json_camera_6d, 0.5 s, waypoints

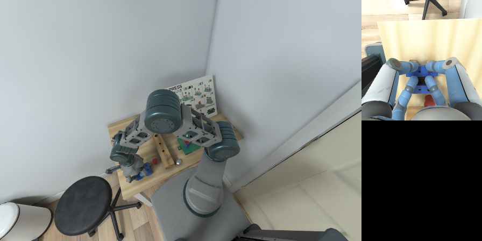R -237 282 746, 0 62 78, 34 -74 58, 28, tips 0 -24 159, 25 0 157, 0 24 158, -25 0 158. Base. Head -28 52. Camera 794, 0 -62 -79
{"arm": {"position": [-0.237, 0.282, 0.746], "rotation": [-0.941, -0.267, 0.208, 0.339, -0.737, 0.584], "gripper": 0.028, "thumb": [0.000, -0.024, 0.159], "index": [0.025, 0.000, 0.157], "middle": [0.000, 0.024, 0.158], "ring": [-0.025, 0.000, 0.158]}, "base": [0.000, 0.000, 0.000], "head": [-0.488, 0.906]}

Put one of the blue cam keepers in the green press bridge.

{"arm": {"position": [-0.225, 0.245, 0.711], "rotation": [-0.967, -0.200, 0.155, 0.253, -0.761, 0.597], "gripper": 0.014, "thumb": [0.000, -0.005, 0.150], "index": [0.004, 0.000, 0.147], "middle": [0.000, 0.002, 0.146], "ring": [-0.002, 0.000, 0.146]}, "base": [0.000, 0.000, -0.001], "head": [-0.486, 0.907]}
